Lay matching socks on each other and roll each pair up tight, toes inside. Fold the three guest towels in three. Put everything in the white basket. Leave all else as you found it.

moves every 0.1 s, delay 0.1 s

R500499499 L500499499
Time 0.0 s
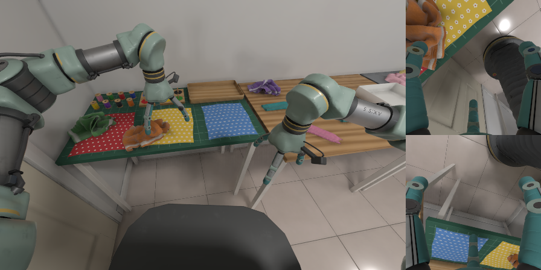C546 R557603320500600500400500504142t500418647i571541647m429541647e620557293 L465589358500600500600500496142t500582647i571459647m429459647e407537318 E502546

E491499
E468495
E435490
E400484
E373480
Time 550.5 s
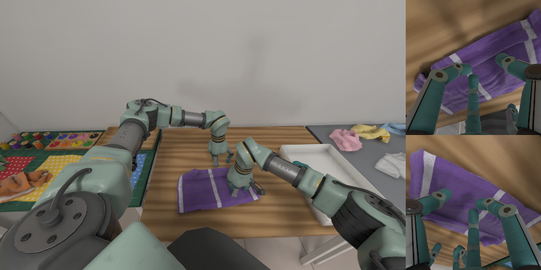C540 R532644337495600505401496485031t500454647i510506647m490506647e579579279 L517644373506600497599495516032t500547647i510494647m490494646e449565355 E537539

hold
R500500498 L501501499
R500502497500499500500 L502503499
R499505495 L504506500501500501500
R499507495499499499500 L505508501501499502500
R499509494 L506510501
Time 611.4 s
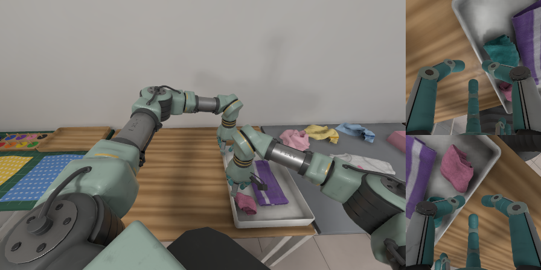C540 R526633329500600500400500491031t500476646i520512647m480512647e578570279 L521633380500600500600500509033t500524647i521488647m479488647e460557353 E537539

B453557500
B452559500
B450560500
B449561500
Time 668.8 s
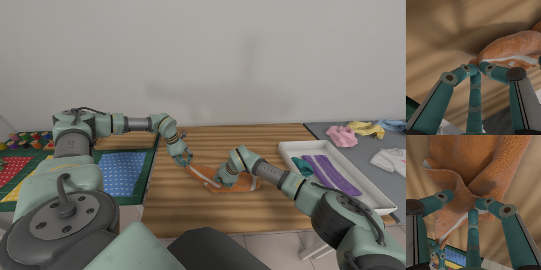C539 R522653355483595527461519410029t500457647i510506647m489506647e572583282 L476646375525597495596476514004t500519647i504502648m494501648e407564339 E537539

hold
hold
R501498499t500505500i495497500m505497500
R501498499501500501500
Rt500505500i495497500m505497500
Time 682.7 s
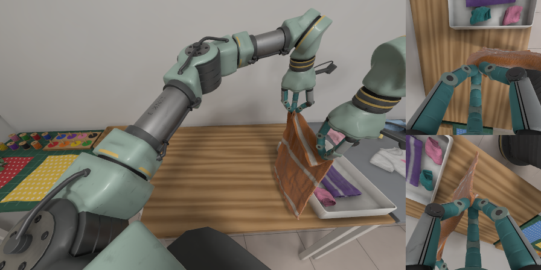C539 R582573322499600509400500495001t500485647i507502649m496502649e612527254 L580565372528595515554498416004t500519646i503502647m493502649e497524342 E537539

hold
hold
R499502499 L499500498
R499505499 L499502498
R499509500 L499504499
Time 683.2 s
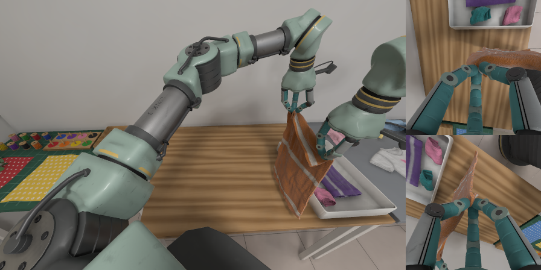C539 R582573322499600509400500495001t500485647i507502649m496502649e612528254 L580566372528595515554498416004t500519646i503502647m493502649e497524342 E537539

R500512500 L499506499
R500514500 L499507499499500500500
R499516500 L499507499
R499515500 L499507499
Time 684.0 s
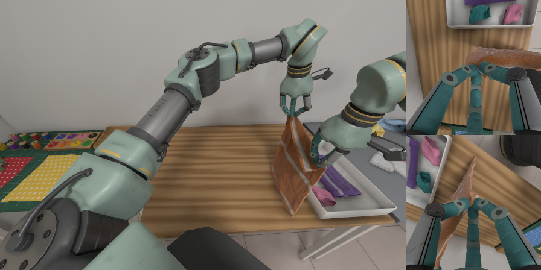C539 R582582323500600509400500495001t500485647i507502649m496502649e613533255 L580570372528595514554497416004t500519646i503502647m493502649e497527343 E537539

R496508499 L495505499499500500500
R492507498 L491505498
R488506498 L487505498
R484504498 L484504497499501500500
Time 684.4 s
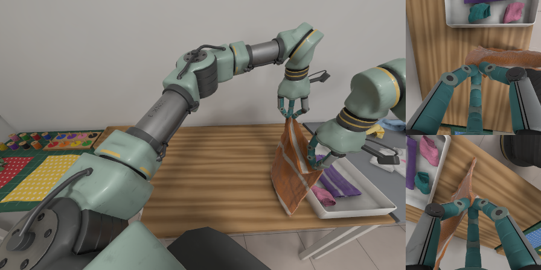C539 R581585323500600509400501495001t500485647i507502649m496502649e613535256 L579572372528595513554496416004t500519646i503502647m493502649e496528344 E537539

R482503498 L481504498498501499500
R481503498 L481503498
R482503498 L482503498
R483502498 L483502498498500500500
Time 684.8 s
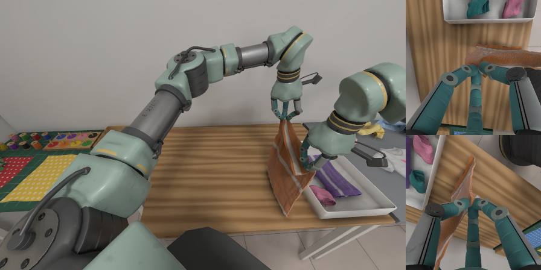C539 R576587323500600509400501495001t500485647i507502649m496502649e612536257 L574574372528595512553495416004t500519647i503502647m493502649e490530347 E537539

R484502498 L484501498
R484501497 L484501498498500501500
R484501497 L484501497
R484501497 L484501497498501501500
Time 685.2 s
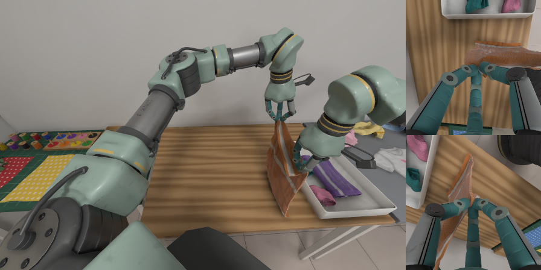C539 R571588323500600509400501495001t500485647i507502649m496502649e611537259 L569575371528595510553493416004t500519647i503502647m493502649e485530349 E537539

R484502498 L484502497
R484503498500500501500 L484503498
R485505498 L485504498498500500500
R486506498e495512508 L485506498
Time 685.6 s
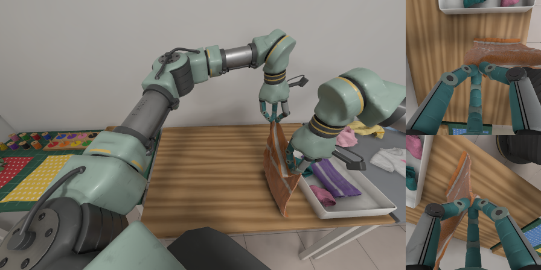C539 R566589323500600509400500495001t500485647i507502649m496502649e609538261 L564576371528596508553492415004t500519647i503502647m493502649e480531350 E537539

R486507497500500501500e495512508 L486506498498500501500
R487507497 L487507498
R489507498 L489507498
R491506498 L491506498499500501500
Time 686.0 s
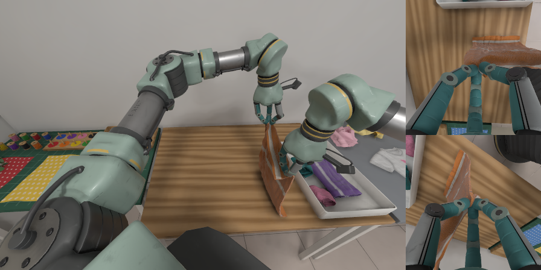C539 R562591322499600509400499495001t500485647i507502649m496502649e608541263 L560579371527596507553491416004t500519647i503502647m493502649e476532352 E537539

R493505498 L493505498
R495503498
L497501498
hold
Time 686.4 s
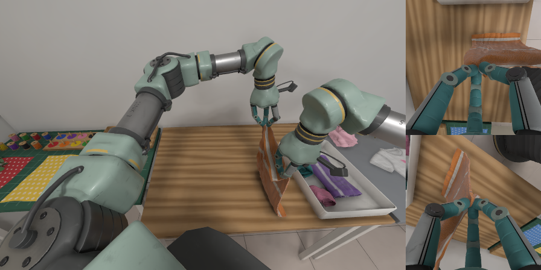C539 R560593322499600509400499495001t500485647i507502649m496502649e607542265 L558581371526596506553491416004t500519647i503502647m493502649e474533352 E537539

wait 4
L501498498
R501498498
hold
hold
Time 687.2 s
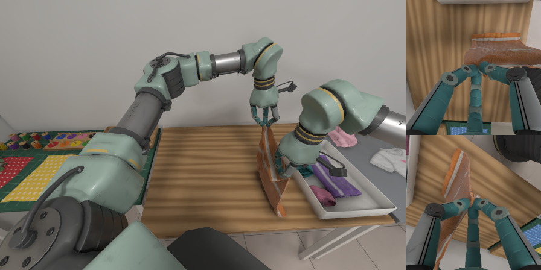C539 R560593322499600509400499495001t500485647i507502649m496502649e607542265 L558581371526596506553491416004t500519647i503502647m493502649e474534353 E537539

hold
R500499498 L500498498
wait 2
R498502498 L498501498
R495505498500500501500 L495505498
R491510498 L491510498
R488514498499500501500 L488514498500501500500
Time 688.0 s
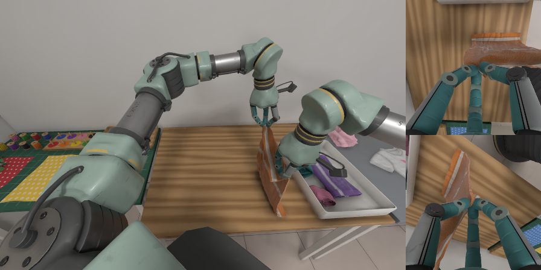C539 R560594322499600509400499495001t500485647i507502649m496502649e607543265 L557581371526596506553491416004t500519647i503502647m493502649e473534353 E537539

R485518498499500501500 L485517497
R483520497 L483519497
R482521497500500502500 L482520497499501500500
R482521497 L482521497
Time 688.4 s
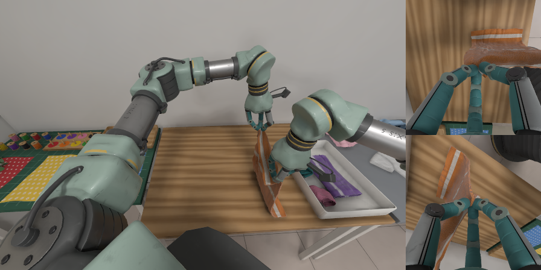C539 R556599322498600508400498495001t500485647i507502649m496502649e606547267 L553586371526596506552491415004t500519647i503502647m493502649e469537354 E537539

R482521497500500502500 L482520498
R483521497500500502500 L481521498500501500500
R483521497 L481521498
R483520497500500502500 L481520497500501500500
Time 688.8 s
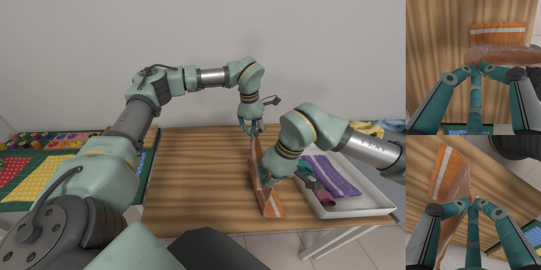C539 R550606322496600508400496495001t500485647i507502649m496502649e604552269 L548593370526596504552490415004t500519647i503502647m493502649e463541355 E537539

R482520497 L482520497
R482519497 L482520497500501501500
R482519497500500502500 L482521497
R483519498 L481521498500501501500
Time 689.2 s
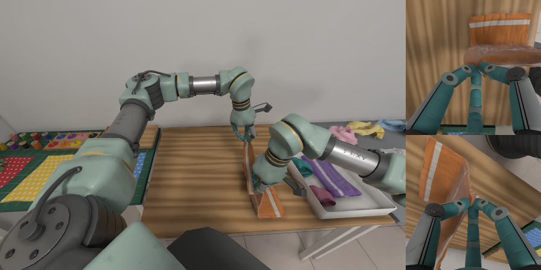C539 R545612321494600508400494495001t500485647i507502649m496502649e601558271 L542600370526596504551490414004t500519647i503502647m493502649e457545356 E537539

R483519498499500502500 L481520497500502500500
R484519498499500502500 L481520498499502500500
R483519498499500502500 L481520497500503500500
R483519497499500503500 L481520498
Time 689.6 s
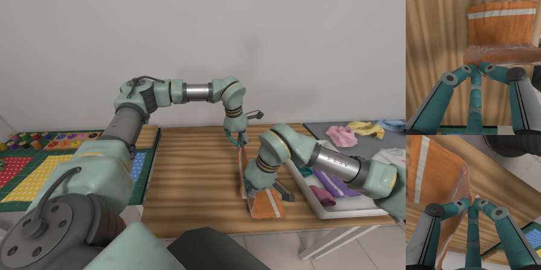C539 R539619321492599507400493495001t500485647i507502649m496502649e598563273 L536607370526597504549490414004t500519647i503502647m493502649e452549356 E537539

R483519497499500503500 L481521497500503501500
R483518497499500503500 L481521497500503501500
R483518498499500503500 L481520497500503501500
R483518498499500503500 L481520497500503500500
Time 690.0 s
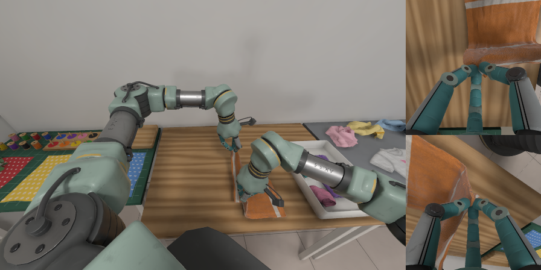C539 R534625321489599506401490495001t500485647i507502649m496502649e596569274 L531614369525597503547490412004t500519647i503502647m493502649e446552355 E537539

R483517498499500503500 L481519498500503500500
R483517497499500503500 L481520498
R484516498499500502500 L481520498500503501500
R485517497498500502500 L481520497
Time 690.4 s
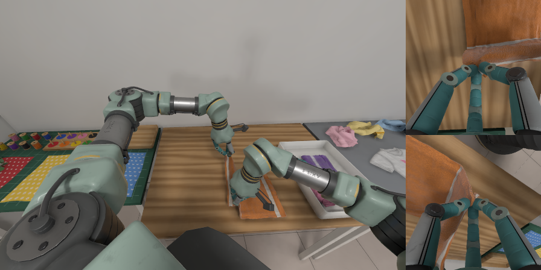C539 R529631321486599504401487495001t500485647i507502649m496502649e592574275 L525620369525597502544490411004t500519647i503502647m493502649e441556354 E537539

R485516498498500502500 L480520497500503501500
R485515498499499503500 L480520497501503500500
R485514498499500503500 L480520497501503501500
R486513498499500503500 L480519497501504501500
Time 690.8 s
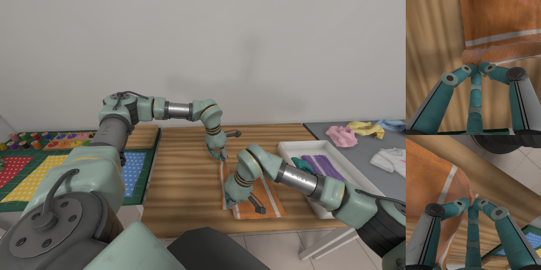C539 R524636320484599502401484495001t500485647i507502649m496502649e589578275 L519627369525597501542490410004t500519647i503502647m493502649e436559353 E537539

R487513497499500503500 L480519498501504501500
R488512498 L480519498501505501500
R488512498499500502500 L480519498501505501500
R488511498499500502500 L480518497501505502500
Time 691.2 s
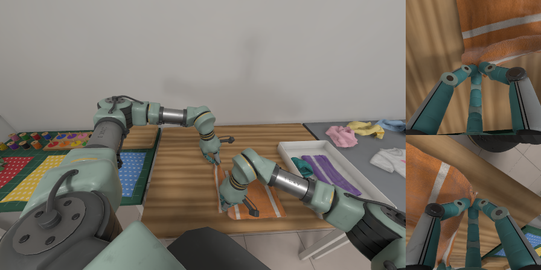C539 R520641320481598501402481495001t500486647i507502649m496502649e586582276 L513633368524597501538492408004t500519646i503502647m493502649e432561352 E537539

R489511498498500502500 L480518497501505502500
R489511498499500503500 L479518497501505502500
R489511498499500503500 L480519497501505502500
R490511498 L480519497501506502500
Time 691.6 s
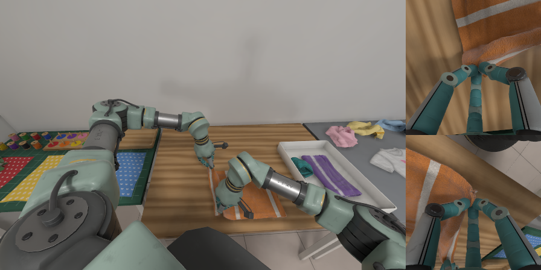C539 R516645320479598499402479496001t500486647i507502649m496502649e583586276 L506640368522598501533493406004t500519646i503502647m493502649e428563350 E537539

R491511498499500502500 L480519498502506502500
R492512498 L480519498502506502500
R493511498 L481518498501506502500
R493511498500500501500 L483517498501505502500
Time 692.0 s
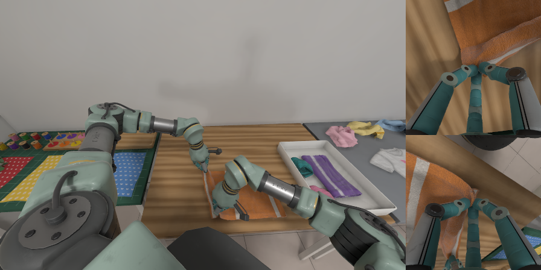C539 R513648320477597498403477496001t500486647i507502649m496502649e581589275 L500646368520598501528495404004t500519646i503502647m493502649e424565349 E537539

R494509498 L486514498501504502500
R496507499 L489511498501503502500
R498503499
R499501499
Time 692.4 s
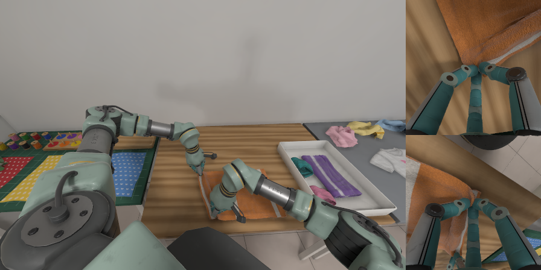C539 R511652319476597498403476496001t500486647i507502649m496502649e579591275 L495651368518598501523497403004t500519646i502502647m493502649e422566348 E537539

L499500498
hold
hold
Rt500494498i504504500m495503500
Rt500494499
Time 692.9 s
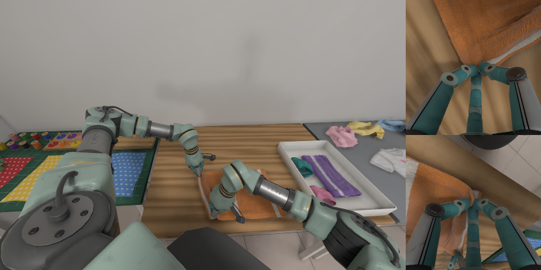C539 R511653320476597498403476496001t500486647i507502649m496502649e579592275 L494652368517598501522497403004t500519646i502502647m493502649e422567347 E537539

Rt500493499
Rt500489501i504504500m496503500
Rt500489501m495503500
Rt500488501i502501499m497502499
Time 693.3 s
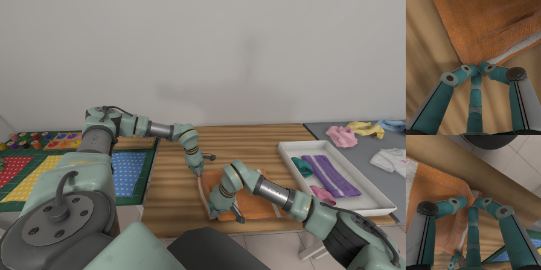C539 R511653320476597498403476496013t500478646i510506649m492505648e579592275 L494652368517598501522497403004t500519646i502502647m493502649e422567347 E537539

Rt500488501i500500498m499501499
Rt500488501i498499498
Rt500488500
Rt500491499
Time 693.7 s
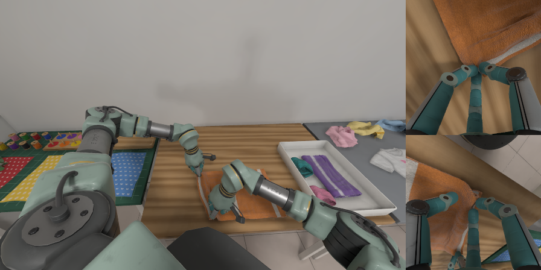C539 R511653320476597498403476496026t500463647i511506647m489506647e579592275 L494652368517598501522497403004t500519646i502502647m493502649e422567347 E537539

Rt500494499
hold
Rt500499500
hold
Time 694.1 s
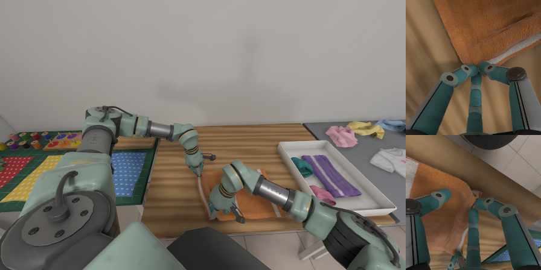C539 R511653320476597498403476496031t500453646i510506647m490506647e579592275 L494652368517598501522497403004t500519646i502502647m493502649e422567347 E537539

Lt500501498i493501495m512501493
Lt500509500i503495501m498493501
hold
Lt500511501i503495500m498493500
Lt500512501i504496500m496495500
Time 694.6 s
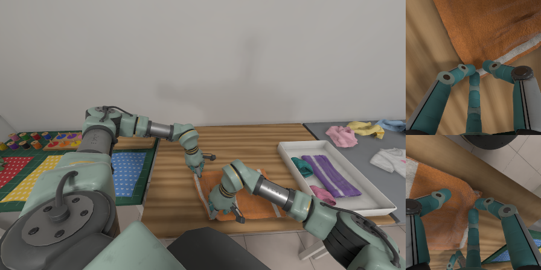C539 R511653320476597498403476496031t500453646i510506647m490506647e579592275 L494652368517598501522497403012t500526646i506498648m491496650e422567347 E537539

Lt500512501i504497500m496497500
Lt500512500i504497500m498499499
Lt500512499i502499499
Lt500508499m501501498
